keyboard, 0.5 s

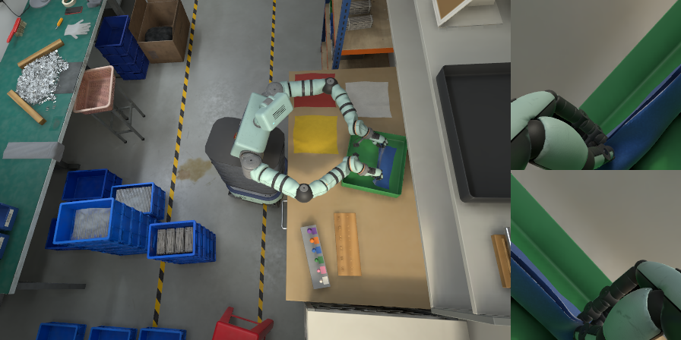R 443 1541 538, 36 93 -11, 89 -38 -26, 0, tips 12 26 104, 18 37 104, 4 38 104. L 486 1545 716, 36 93 -10, -89 37 26, 0, tips 14 -36 103, 16 -48 105, 5 -45 104. Base. Camera 1592, -12 92 37, 99 13 0

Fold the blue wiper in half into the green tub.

R> a13 f20 w4 j1 L> a14 f19 w5 j1
